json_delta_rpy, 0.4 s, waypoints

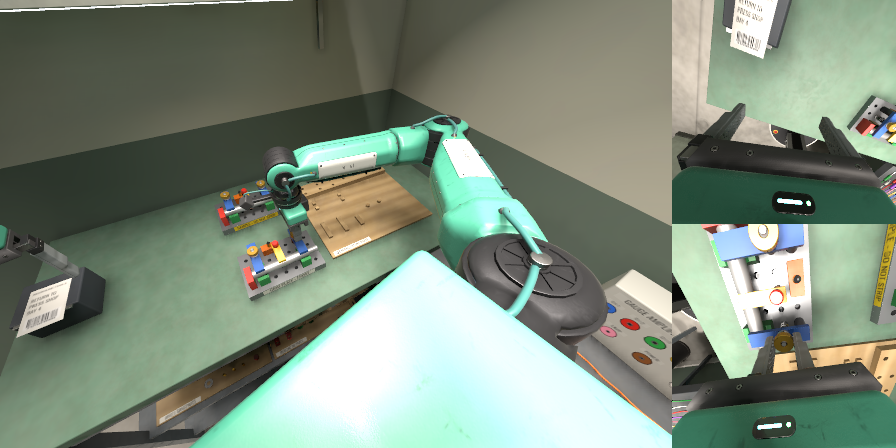R 491 -217 959, 0 0 -100, 98 -17 0, 27. L 566 238 1093, 0 0 -100, 0 -100 0, 110. Base. Head -40 48. Camera 116 -50 1441, 51 -43 -75, -64 -77 0

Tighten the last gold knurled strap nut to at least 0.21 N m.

{"right": {"position": {"x": -0.2, "y": -0.3, "z": 0.2}, "rotation": {"roll": 0.1, "pitch": 0.1, "yaw": 41.5}, "grip": 0.35}, "left": {"position": {"x": -0.1, "y": -0.2, "z": 0.0}}, "base": {"forward": 0.0, "left": 0.1, "turn_left": 0.0}}
